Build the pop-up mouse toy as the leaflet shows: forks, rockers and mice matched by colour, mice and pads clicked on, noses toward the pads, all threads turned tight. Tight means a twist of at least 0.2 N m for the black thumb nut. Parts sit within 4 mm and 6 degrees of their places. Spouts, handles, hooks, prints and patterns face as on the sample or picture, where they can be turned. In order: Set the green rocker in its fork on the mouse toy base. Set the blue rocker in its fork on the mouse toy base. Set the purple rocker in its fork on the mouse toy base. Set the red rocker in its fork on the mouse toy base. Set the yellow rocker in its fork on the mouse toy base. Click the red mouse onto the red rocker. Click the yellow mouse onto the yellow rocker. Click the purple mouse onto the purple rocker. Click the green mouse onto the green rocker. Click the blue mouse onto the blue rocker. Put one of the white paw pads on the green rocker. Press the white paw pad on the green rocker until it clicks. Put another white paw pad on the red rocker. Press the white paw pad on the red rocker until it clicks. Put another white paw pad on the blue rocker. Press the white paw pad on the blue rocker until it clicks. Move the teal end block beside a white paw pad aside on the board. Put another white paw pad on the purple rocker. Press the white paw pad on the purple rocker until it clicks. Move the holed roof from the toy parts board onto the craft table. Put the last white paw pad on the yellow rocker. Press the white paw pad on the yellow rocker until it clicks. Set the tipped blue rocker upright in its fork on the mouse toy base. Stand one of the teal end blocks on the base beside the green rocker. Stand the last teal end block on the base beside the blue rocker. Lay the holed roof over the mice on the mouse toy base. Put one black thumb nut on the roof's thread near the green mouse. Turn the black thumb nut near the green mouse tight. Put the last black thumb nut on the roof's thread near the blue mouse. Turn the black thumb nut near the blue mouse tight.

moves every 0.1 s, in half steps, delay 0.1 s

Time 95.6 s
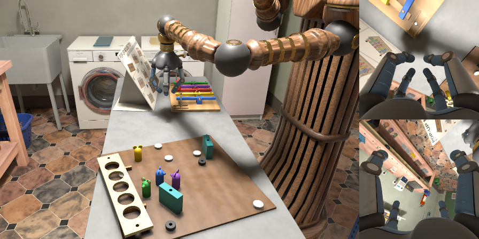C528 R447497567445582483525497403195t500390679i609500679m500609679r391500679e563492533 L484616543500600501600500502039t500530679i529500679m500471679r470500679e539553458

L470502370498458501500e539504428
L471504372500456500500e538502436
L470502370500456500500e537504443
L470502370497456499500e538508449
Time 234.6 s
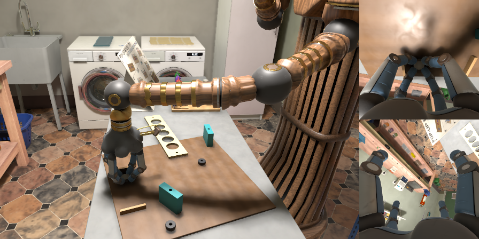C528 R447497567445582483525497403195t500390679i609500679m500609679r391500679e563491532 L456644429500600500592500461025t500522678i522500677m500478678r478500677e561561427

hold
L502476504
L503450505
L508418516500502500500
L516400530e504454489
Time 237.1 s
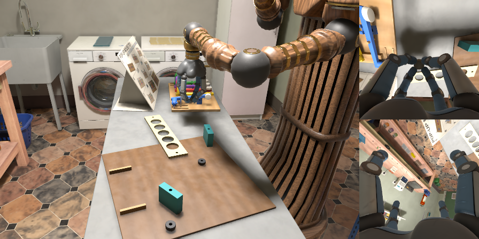C528 R447497567445582483525497403195t500390679i609500679m500609679r391500679e563491532 L514620539500600499582500443024t500522678i522500677m500478678r478500678e548555442

L563498621502506499500e455508596
L562498619502506499500e459504597
L563498614500506500500
L557498608500506500500
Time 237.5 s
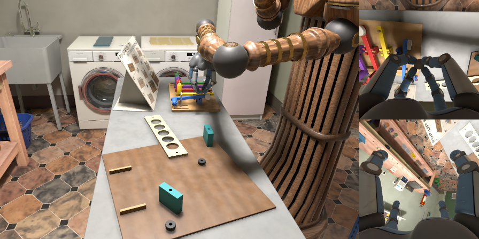C528 R447497567445582483525497403195t500390679i609500679m500609679r391500679e563491532 L528620566500600500580500439024t500522678i522500677m500478678r478500678e538555464

L551498595502506499500
L545500583502506499500e486504577
L537502564e491500560
L527506547503502501500
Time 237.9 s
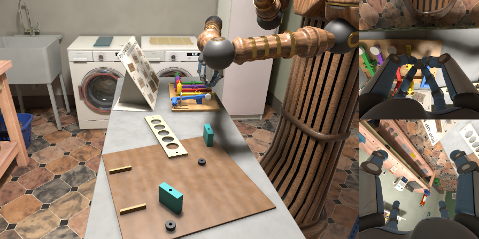C528 R447497567445582483525497403195t500390679i609500679m500609679r391500679e563491532 L539620587500600499577499436024t500522678i522500677m500478678r478500678e532556485

L517518527503502501500
L509528515
L505520506
L503506501
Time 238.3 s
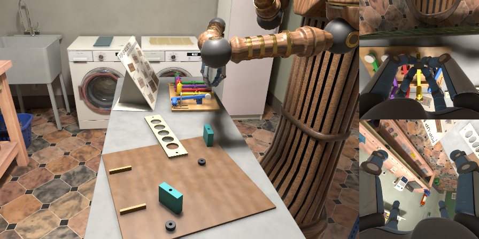C528 R447497567445582483525497403195t500390679i609500679m500609679r391500679e563491532 L543624595500600499576500435024t500522678i522500677m500478678r478500678e532558493

hold
hold
hold
hold
L501498497
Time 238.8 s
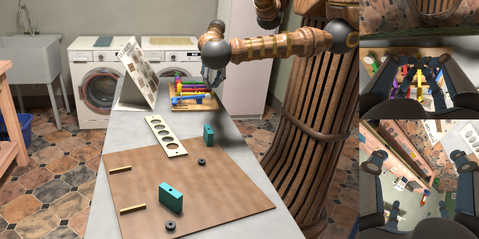C528 R447497567445582483525497403195t500390679i609500679m500609679r391500679e563491532 L543625595500600500576500435024t500522678i522500677m500478678r478500678e532559493

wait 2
L502500499
Li493501497m499511495r509500496
hold
L501504502
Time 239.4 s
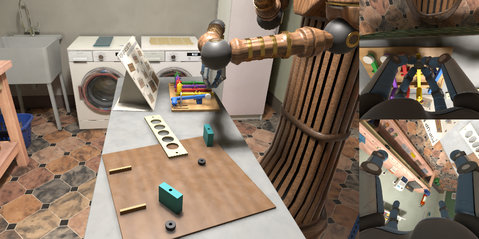C528 R447497567445582483525497403195t500390679i609500679m500609679r391500679e563491532 L543625595500600500576500435024t500522678i522500677m500478678r478500678e532559492

L499516503
L498526501
L500530500
L502528499
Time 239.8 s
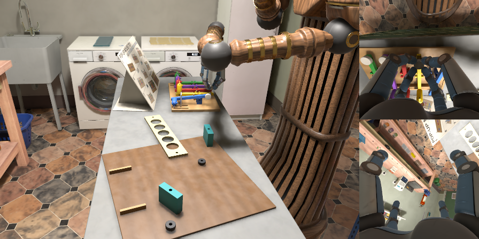C528 R447497567445582483525497403195t500390679i609500679m500609679r391500679e563491532 L542628595500600500576500435024t500522678i522501677m500478678r478500678e532561492

L503522501e502508499
L503512501
L502504499
L502500499
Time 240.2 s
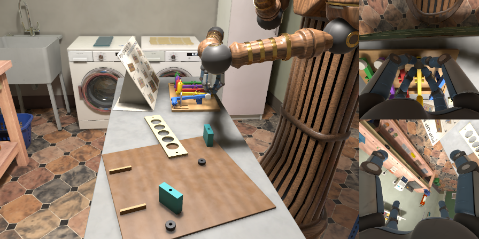C528 R447497567445582483525497403195t500390679i609500679m500609679r391500679e563491532 L542634595500600500576500435024t500522678i522501677m500478678r478500678e532563493

hold
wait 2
L502498499
L499498498
hold
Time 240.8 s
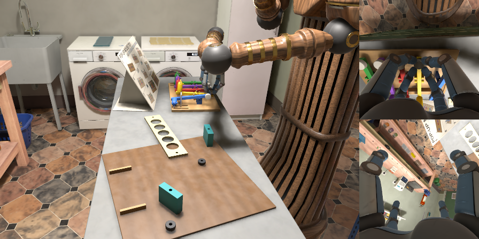C528 R447497567445582483525497403195t500390679i609500679m500609679r391500679e563491532 L542634595500600500576500435024t500522678i522501677m500478678r478500678e532563492

hold
L503496501500500504500
L504494500498500510500
L504494500499500512500
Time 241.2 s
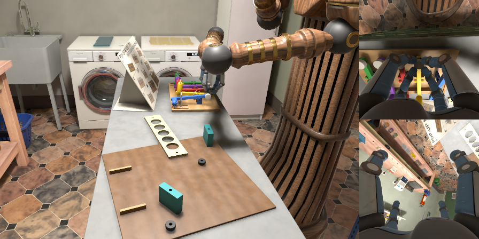C528 R447497567445582483525497403195t500390679i609500679m500609679r391500679e563491532 L542633595499600500576501435024t500522678i522501677m500478678r478500678e532563492

L504496500499500512500i493500497m500510495r508500496
hold
L503502501
L502504499
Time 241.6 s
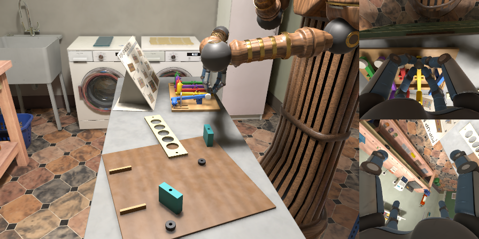C528 R447497567445582483525497403195t500390679i609500679m500609679r391500679e563491532 L542632595492600499576506435024t500522678i523501678m500478678r478500678e532561494

L502504499
hold
hold
hold
